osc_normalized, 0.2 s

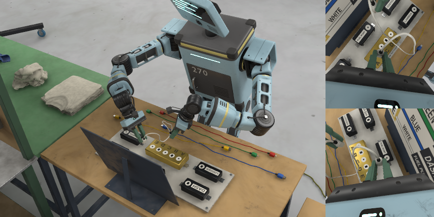R 604 -68 183, 12 54 -84, 98 -19 2, 17. L 511 43 187, 25 -43 -87, -90 -42 -5, 17. Base. Camera 1569 840 1419, -61 -48 -63, -57 82 -8

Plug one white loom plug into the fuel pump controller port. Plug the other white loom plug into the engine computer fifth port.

[0.135, 0.043, -0.002, 0.190, -0.017, -0.020, 1.00, 0.064, -0.296, -0.010, -0.180, -0.044, 0.046, 0.99, 0.000, 0.000, 0.000]
